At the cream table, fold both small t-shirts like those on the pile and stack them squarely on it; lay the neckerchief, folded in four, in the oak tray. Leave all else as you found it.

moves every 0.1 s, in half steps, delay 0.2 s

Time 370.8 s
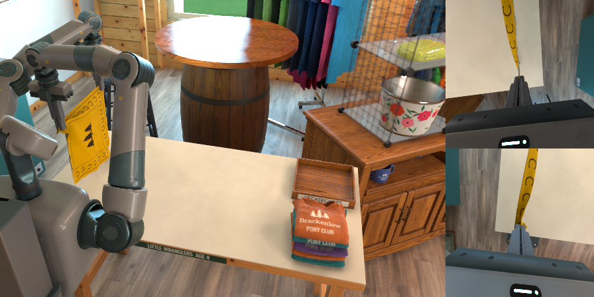C533 R366682555502600506598500478002e442611513 L383677626500600500402500522002e329641567

hold
hold
hold
hold
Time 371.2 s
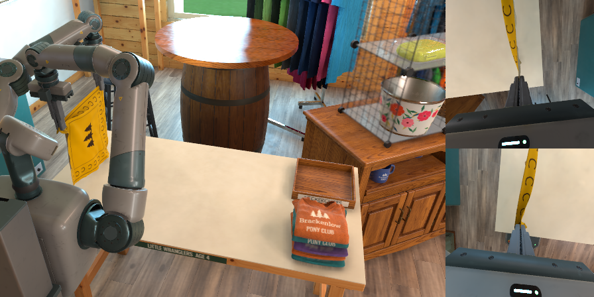C533 R366682555502600506598500478002e442611513 L383677626500600500402500522002e329641567

hold
hold
hold
hold
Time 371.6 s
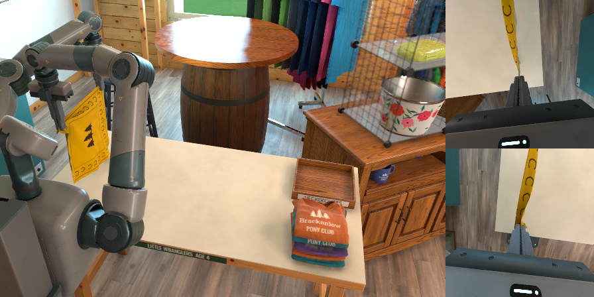C533 R366682555502600506598500478002e442611513 L383677626500600500402500522002e329641567

hold
hold
hold
R508506497 L508504494
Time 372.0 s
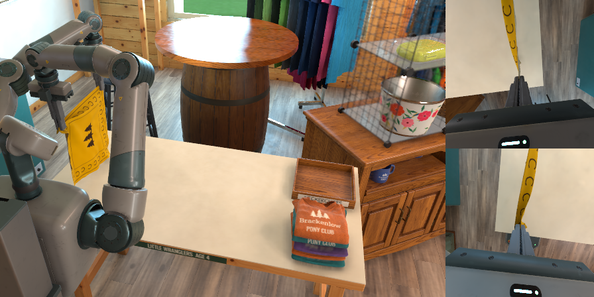C533 R366682555502600506598500478002e442611513 L383677626500600500402500522002e329641567

R516514495500500503500 L517512492
R529526492 L529524488501502502500
R538534491498502504500e541504501 L540532487500502503500
R543538490e544506501 L545538486501500504500
R543540490500500503500 L545540486
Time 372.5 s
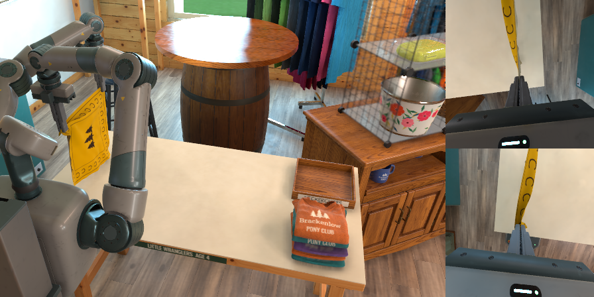C533 R369684555501600506598500478002e445612514 L385679625500600500403500522002e329642568

R543540490500500503500 L542540485
R540542489500500503500 L540540487501502502500
R539542488498500504500 L540542487
R539544488 L541544488500500503500
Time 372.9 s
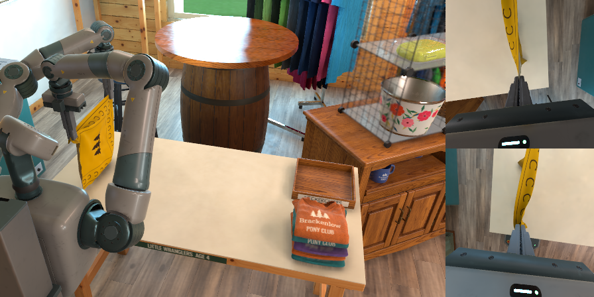C533 R376692553499600506597502478002e453613513 L392686623498600501403498522002e333644569

R539542488500500503500 L541544488500500503500
R540542489500500503500 L541542488
R540540489500500503500 L539540488502500503500
R541538488500500503500 L540538487
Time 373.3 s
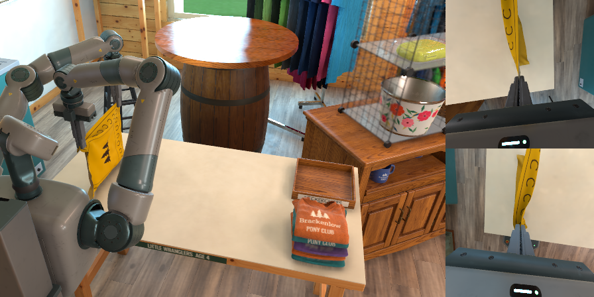C533 R383699552497600505597504478002e461615514 L400694621496600500403496523002e337647570

R541538488500500503500 L543536487
R543536487500500503500 L546536487501500502500
R543534487 L547536486
R546534487500500503500 L547534486501500504500
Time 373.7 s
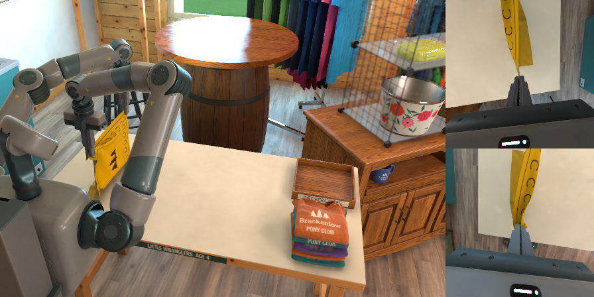C533 R390707550495600505597506478002e469617514 L407702620495600501403495522002e342651571

R546532487498500504500e548518493 L547532486e557518492
R546532487e548520493 L547530486
R547530486e547520492 L547530486501500502500
R546526487498500501500e549522492 L547528486501500502500
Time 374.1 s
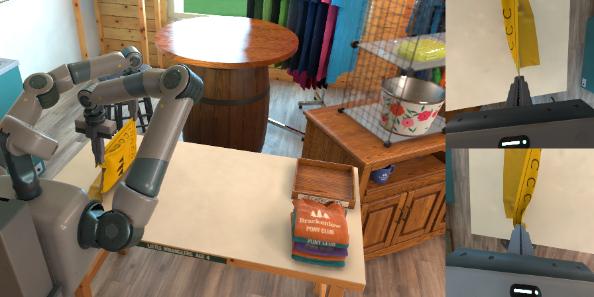C533 R398713548493600504597508478002e477620513 L416708618493600501403493522002e350654570

R547524486 L550526486
R550522486498500501500 L552524485
R552522485 L553522484
R550520486 L551520484
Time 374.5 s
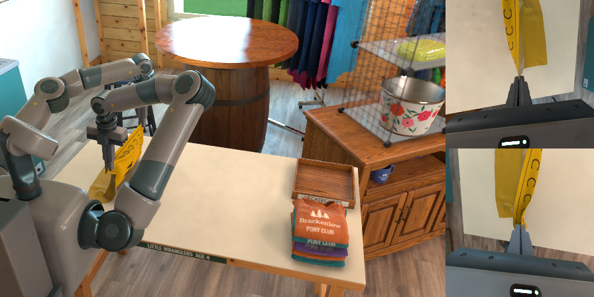C533 R407718546492600503597509478002e485623511 L424713616492600502403492522002e359657568

R541516488497500500500 L543516487
R531510491 L533510490
R518504494 L518504494
hold
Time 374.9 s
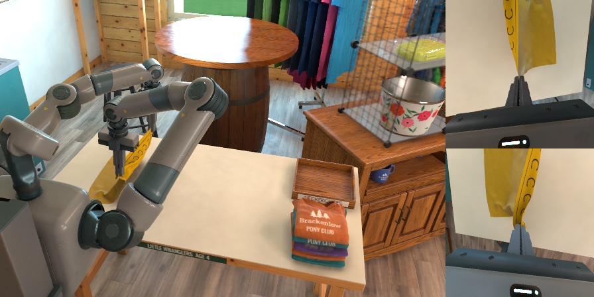C533 R416722544491600503597509477002e494627508 L434717613491600502403491522002e369661565

hold
hold
hold
hold
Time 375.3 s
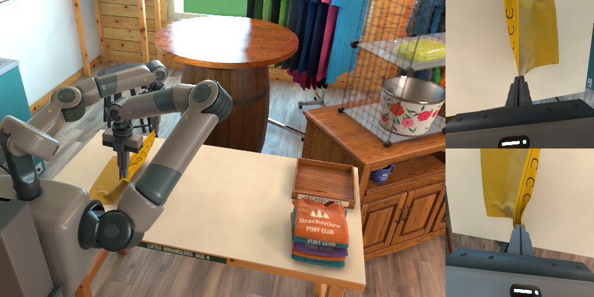C533 R418723544491600502597509477002e496628507 L437718613492600502403491522002e372662564

R497500500 L496498498
R494500499 L493498498
hold
hold
hold
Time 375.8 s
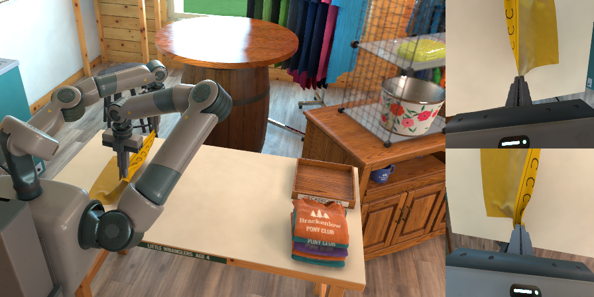C533 R418723544491600502597509477002e496628507 L436718613492600502403491522002e372662564

R499498498
hold
R499502498 L496502498
R497512500500500497500 L495506496500500497500
R496524498499500496500 L492512499499500496500
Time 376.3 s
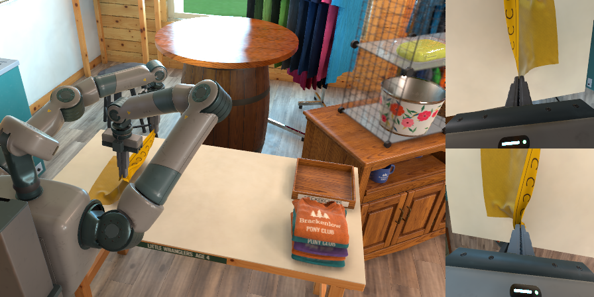C533 R418723544491600502597509477002e496628507 L436718613492600502403491522002e371662564

R496534498498498491500 L487516500498502491500
R496536498500498490500 L483518501497502490500
R499534498499500488500e466496529 L480518500497500490500
R496528498500500490500e467496526 L478516502497500490500
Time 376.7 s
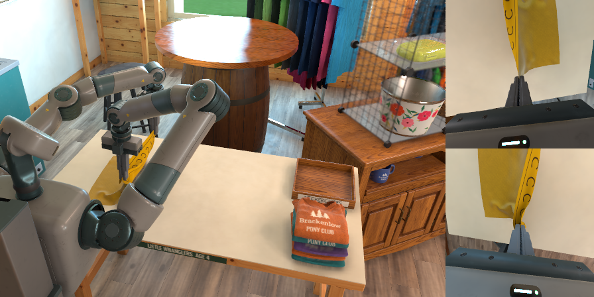C533 R418727544494600501597506478002e494629510 L436720613494600502403494522002e368662566

R496522498498500491500e470498523 L476512501496500488500
R492516499498500491500 L474510502497500487500
R488512501 L470508503497500487500
R483510501499500493500 L465508504497500487500
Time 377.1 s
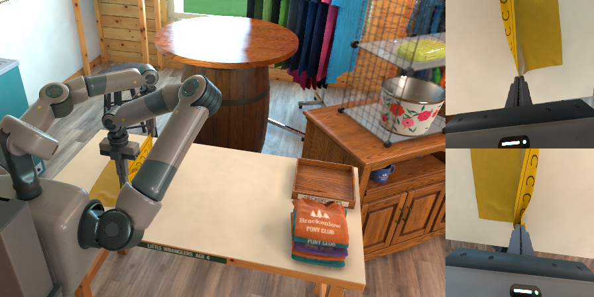C533 R418732544500600501598500478002e488628514 L432723614500600500403500523002e358663571

R478508502499500493500 L462506507496500485500
R478504502499500493500 L464504505496500485500
R481502502498500494500 L468502505497500490500
R487500500 L477500503498500494500
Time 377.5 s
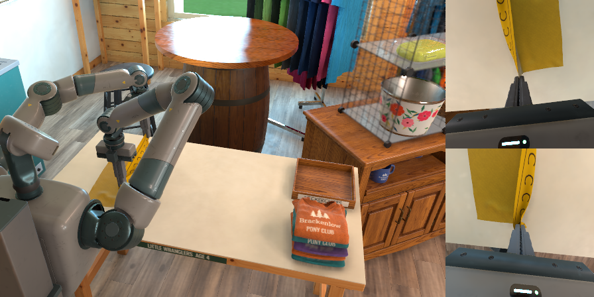C533 R415735544504600500597496478002e482627517 L427725615508600499403508522002e346663575

hold
hold
R499498498
hold
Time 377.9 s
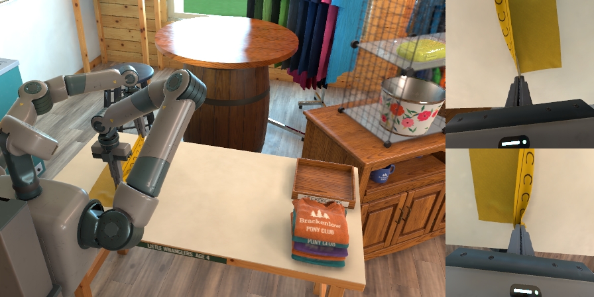C533 R413735545507600499597493478002e478626519 L422726616513599497403513522002e339664577

hold
hold
hold
R494500499 L492500499499500496500
R487500500499500498500 L483502501499500493500
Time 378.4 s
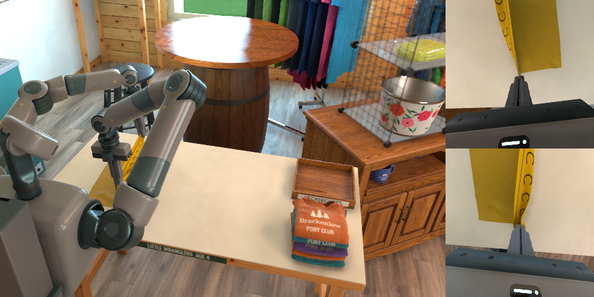C533 R413735545507600499597493478002e478626519 L423726616513599497403513522002e339664577

R478502502 L471506505497500490500
R471504502499500496500 L462508507497500487500
R471508502499500496500 L458512507496500485500
R470508503499500496500 L458514507496500485500e435518510
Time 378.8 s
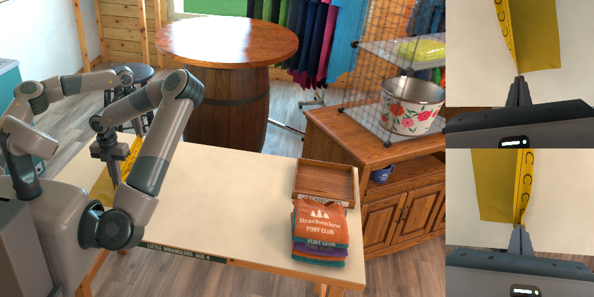C533 R411735545507600498597492478002e476626521 L420727616517599496404517522002e334665578

R472510504499500496500 L458516507496500485500
R472510504499500496500 L461516508496500485500
R474512502499500496500 L462518507496500485500
R472512504 L464518505497500487500
